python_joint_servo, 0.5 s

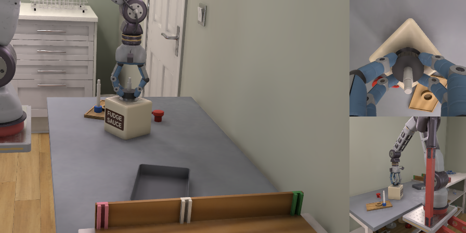R joints 0 9 127 0 43 -170, 709 -1 139, 0 0 -100, -98 18 0, 30, tips 19 -22 146, 18 24 146, -18 22 146, -18 -22 146. Torso joints 306. Camera 424 -1521 600, 26 91 -33, 96 -25 7
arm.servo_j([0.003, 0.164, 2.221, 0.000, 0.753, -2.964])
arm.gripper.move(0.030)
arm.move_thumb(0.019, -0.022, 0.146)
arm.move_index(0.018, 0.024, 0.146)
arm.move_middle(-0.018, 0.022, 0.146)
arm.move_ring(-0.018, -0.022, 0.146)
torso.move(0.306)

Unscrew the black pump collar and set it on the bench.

arm.servo_j([0.003, 0.150, 2.214, 0.002, 0.773, -2.969])
arm.gripper.move(0.015)
arm.move_thumb(0.018, -0.002, 0.138)
arm.move_index(0.019, -0.004, 0.135)
arm.move_middle(-0.017, -0.005, 0.134)
arm.move_ring(-0.017, 0.006, 0.134)
